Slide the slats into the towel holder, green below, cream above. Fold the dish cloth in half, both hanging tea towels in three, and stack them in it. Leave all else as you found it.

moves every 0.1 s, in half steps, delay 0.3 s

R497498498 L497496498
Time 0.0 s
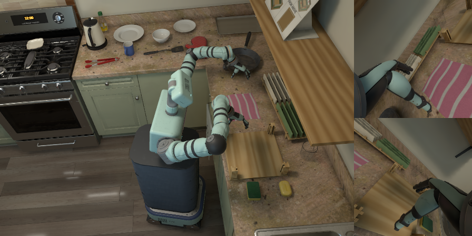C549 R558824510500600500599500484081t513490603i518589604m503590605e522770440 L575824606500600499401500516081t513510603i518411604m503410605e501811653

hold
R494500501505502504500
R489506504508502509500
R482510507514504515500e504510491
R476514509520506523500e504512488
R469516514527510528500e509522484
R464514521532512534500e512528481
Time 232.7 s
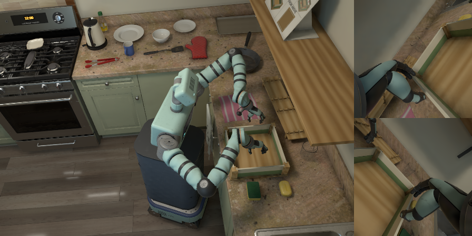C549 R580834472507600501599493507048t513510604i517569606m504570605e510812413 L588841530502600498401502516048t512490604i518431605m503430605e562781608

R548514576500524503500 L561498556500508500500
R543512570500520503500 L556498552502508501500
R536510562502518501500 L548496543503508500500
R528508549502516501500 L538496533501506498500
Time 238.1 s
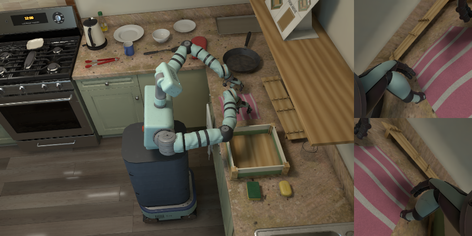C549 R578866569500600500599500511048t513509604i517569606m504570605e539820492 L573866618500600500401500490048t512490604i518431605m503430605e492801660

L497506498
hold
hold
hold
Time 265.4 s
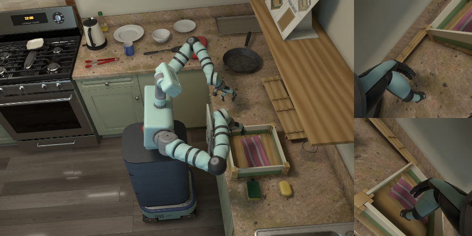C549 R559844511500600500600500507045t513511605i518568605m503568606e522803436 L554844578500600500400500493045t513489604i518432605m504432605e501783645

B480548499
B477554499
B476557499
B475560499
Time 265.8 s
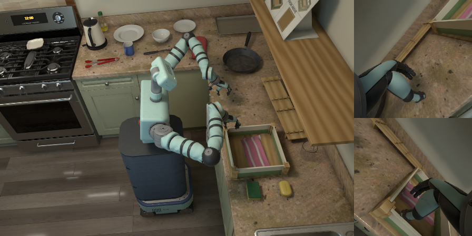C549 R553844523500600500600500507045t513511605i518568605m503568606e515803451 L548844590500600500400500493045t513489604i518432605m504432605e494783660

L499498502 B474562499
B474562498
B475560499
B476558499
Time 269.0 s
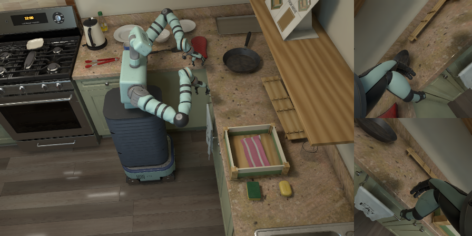C549 R514843594501600500600499503045t513511605i518568605m503568606e480823523 L511843666501600500400501492045t513489604i518432605m504432605e459782732

R484476408499522494500e430478440 L494482521501484496500
R482474404499522494500e422480441 L493482522502484494500
R481474403496522495500e422482451 L493480522502484494500
R482476404496524495500e413476452 L493482522502484494500
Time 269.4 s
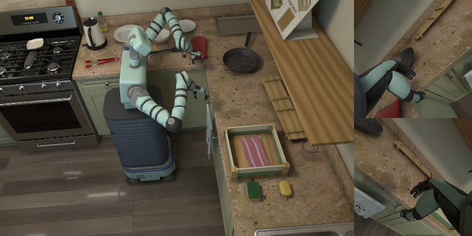C549 R512839578505600500599495490045t513511605i518568605m503568606e469819511 L510841670504600500402504483045t513489604i518432605m504432605e456781733

R483476402499524494500e402462461 L495482524504484495500
R485478411496522495500 L494484521502484497500
R485480426495518496500e422460484 L494484518501486496500
R487480435496516495500e450504487 L497486518502488497500
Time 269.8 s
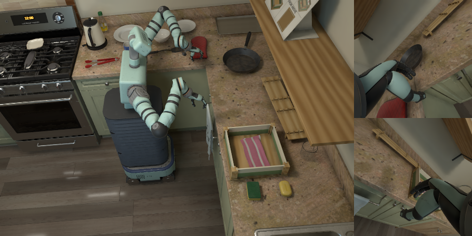C549 R508834557510600498596490473045t513511605i518568605m503568606e450814499 L510837675509600502405509471045t513489604i518432605m504432605e453778734

R481480426496518495500 L496486519504488495500
R476480409496522495500 L494482521504484495500
R468480403495526496500 L494482521504484495500
R461482406495528496500 L493480522504484495500
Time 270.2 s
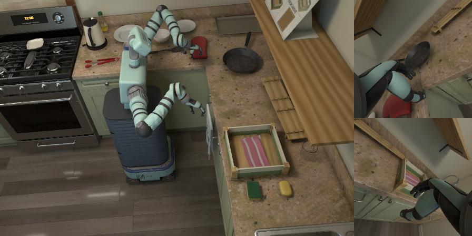C549 R506830541513599495591487461045t513511605i518568605m503568606e433808494 L509834679511599504408512462045t513489604i518432605m504432605e451777735

R455482411495528496500 L494480525504482495500
R449484414494528495500 L494482525504482495500
R444486418492528497500 L495482524504484495500
R439488421494528498500e448522499 L495482524504484495500
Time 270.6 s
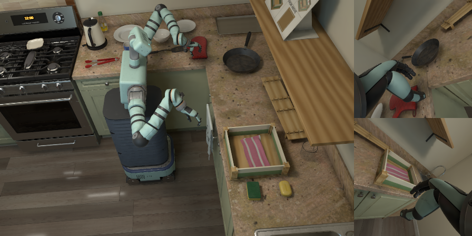C549 R500826519516598491581482445045t513511605i518568605m503568606e425824491 L508831684514599508414516451045t513489604i518432605m504432605e449774735

R434492425494528498500e437512500 L495482524504484495500
R429494429494528498500e426504502 L493482522504484495500
R425494431496528499500e426504505 L493482522504484495500
R425494433496528499500e434508508 L495482524505484496500
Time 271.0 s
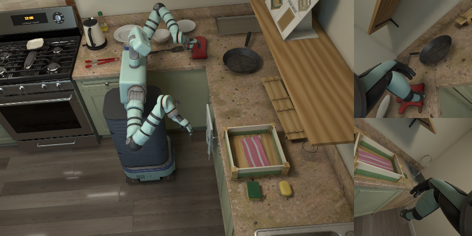C549 R488823500517597484568477430045t513511605i518568605m503568606e415832491 L508827689516598512422520441045t513489604i518432605m504432605e447772734

R425494433494528498500e436508512 L495482524505484496500
R425494431494528498500e442514514 L495484524505482496500
R423494432496528499500e446512515 L495482524504482495500
R425496433496526499500e458514516 L495482524505484496500
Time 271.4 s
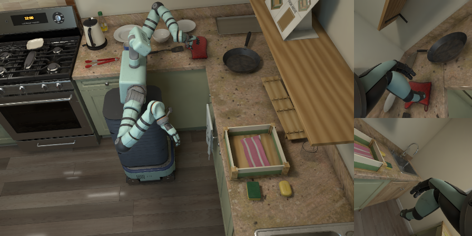C549 R472822484515596478552474419045t513511605i518568605m503568606e399833492 L507823694518597517431525432045t513489604i518432605m504432605e445770733

R423496432494526498500e471528516 L495480524505484496500
R423496432493528500500e482532514 L495482524505484496500
R425498433494528501500e492534511 L496484525505484496500
R425496433496528499500e498530509 L496480522505484496500
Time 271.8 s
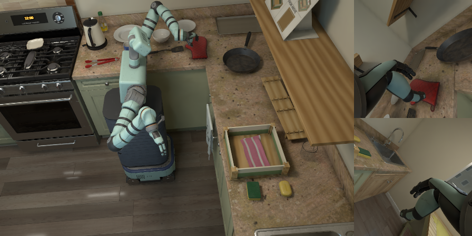C549 R455821468511595472535470411045t513511605i518568605m503568606e388836495 L506820699518596523441529425045t513489604i518432605m504432605e443767732

R423498432496528499500 L495484524505482496500
R426498432494528501500 L495482524505484496500
R431498438494526501500 L494482521506486499500
R438498446494522501500 L494484521506486499500
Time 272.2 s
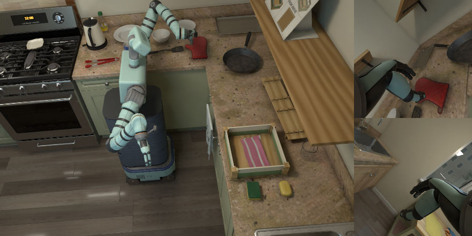C549 R439820453506594467516466407045t513511605i518568605m503568606e385843498 L505816704517594528451533419045t513489604i518432605m504432605e442765730

R448500456496518502500 L497488518504488498500
R458500463496516502500 L496490515504490498500
R468498473497512500500 L496492512
R476498482497508500500 L497494508501496498500
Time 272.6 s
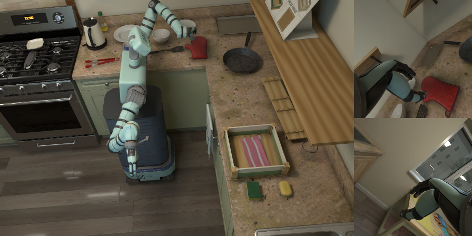C549 R424819438500593463498463407045t513511605i518568605m503568606e385845499 L505813709515593534462537415045t513489604i518432605m504432605e441762728

R486500492 L498494506
R494500498 L498496503500498500500
R497498500500502500500
hold
